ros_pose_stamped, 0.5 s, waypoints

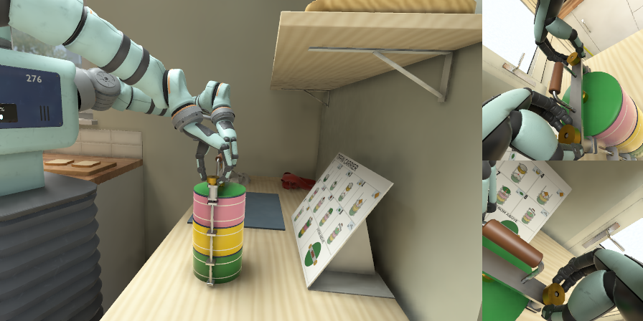R 497 127 1118, 0 0 -100, 100 4 0, 26, tips 12 20 105, 21 58 105, 5 58 105. L 455 266 1118, 0 0 -100, -78 62 0, 25, tips 13 -20 105, 20 -58 105, 5 -58 106. Base. Camera 768 -348 1259, -39 90 -19, 91 41 4
right_pose: {position: {x: 0.4974, y: 0.1267, z: 1.1182}, orientation: {x: 0.693, y: 0.721, z: 0.000, w: 0.000}}
right_gripper: {position: 0.0260}
right_thumb: {thumb_x: 0.0123, thumb_y: 0.0199, thumb_z: 0.1045}
right_index: {index_x: 0.0207, index_y: 0.0585, index_z: 0.1054}
right_middle: {middle_x: 0.0054, middle_y: 0.0584, middle_z: 0.1053}
left_pose: {position: {x: 0.4548, y: 0.2659, z: 1.1181}, orientation: {x: -0.433, y: 0.901, z: -0.002, w: 0.001}}
left_gripper: {position: 0.0250}
left_thumb: {thumb_x: 0.0135, thumb_y: -0.0202, thumb_z: 0.1045}
left_index: {index_x: 0.0200, index_y: -0.0577, index_z: 0.1052}
left_middle: {middle_x: 0.0046, middle_y: -0.0579, middle_z: 0.1056}
base: {forward: 0.0000, left: 0.0000, turn_left: 0.000}

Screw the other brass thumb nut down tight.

right_pose: {position: {x: 0.4973, y: 0.1261, z: 1.1172}, orientation: {x: 0.301, y: 0.954, z: -0.003, w: -0.003}}
right_gripper: {position: 0.0322}
right_thumb: {thumb_x: 0.0124, thumb_y: 0.0167, thumb_z: 0.1045}
right_index: {index_x: 0.0197, index_y: 0.0619, index_z: 0.1054}
right_middle: {middle_x: 0.0054, middle_y: 0.0614, middle_z: 0.1052}
left_pose: {position: {x: 0.4550, y: 0.2656, z: 1.1170}, orientation: {x: -0.786, y: 0.618, z: 0.001, w: -0.003}}
left_gripper: {position: 0.0317}
left_thumb: {thumb_x: 0.0124, thumb_y: -0.0174, thumb_z: 0.1045}
left_index: {index_x: 0.0200, index_y: -0.0617, index_z: 0.1052}
left_middle: {middle_x: 0.0056, middle_y: -0.0612, middle_z: 0.1056}
base: {forward: 0.0000, left: 0.0001, turn_left: 0.000}
